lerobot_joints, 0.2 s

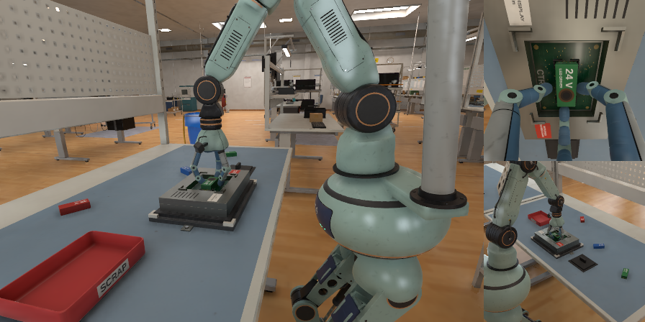R joints 1 17 124 0 32 41, 380 -10 921, 0 0 -100, 74 -67 0, 43, tips 0 -30 146, 26 15 146, -25 14 146. Torso joints 276. Base. Camera 271 679 1169, 3 -96 -27, -100 -3 -2
{"j1.pos": 1.4, "j2.pos": 16.7, "j3.pos": 123.6, "j4.pos": 0.3, "j5.pos": 31.7, "j6.pos": 40.6, "grip.pos": 30, "thumb_x.pos": 0.0, "thumb_y.pos": -30.2, "thumb_z.pos": 146.2, "index_x.pos": 26.1, "index_y.pos": 14.8, "index_z.pos": 146.2, "middle_x.pos": -24.6, "middle_y.pos": 14.2, "middle_z.pos": 146.2, "t1.pos": 275.5, "forward.pos": 0.0, "left.pos": 0.0, "turn_left.pos": 0.0}

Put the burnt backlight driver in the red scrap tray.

{"j1.pos": 1.5, "j2.pos": 16.7, "j3.pos": 123.9, "j4.pos": 0.3, "j5.pos": 31.3, "j6.pos": 40.4, "grip.pos": 25, "thumb_x.pos": 0.0, "thumb_y.pos": -26.2, "thumb_z.pos": 146.2, "index_x.pos": 22.1, "index_y.pos": 12.9, "index_z.pos": 146.2, "middle_x.pos": -20.9, "middle_y.pos": 12.4, "middle_z.pos": 146.3, "t1.pos": 275.5, "forward.pos": -0.1, "left.pos": -0.1, "turn_left.pos": 0.0}
